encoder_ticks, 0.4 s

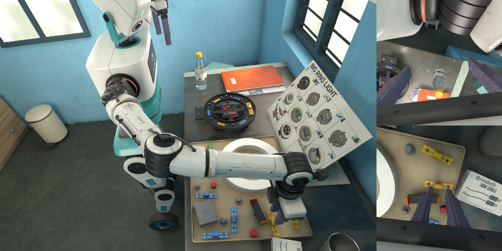R joints 105 62 -119 60 -76 80 -6, 502 -552 76, 0 0 -100, 1 -100 0, 28. L joints 133 59 -69 132 -31 111 -69, 184 223 342, 0 0 -100, -35 93 0, 128. Torso joints 405. Base. Camera 294 -822 789, -4 70 -71, 99 -6 -11
3240,2753,697,2729,1182,2958,1985,28,3560,2714,1266,3549,1701,3314,1264,128,405,0,0,2048

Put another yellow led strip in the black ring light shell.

3204,2740,648,2726,1216,2884,1975,28,3561,2713,1267,3546,1702,3317,1264,128,403,0,0,2048
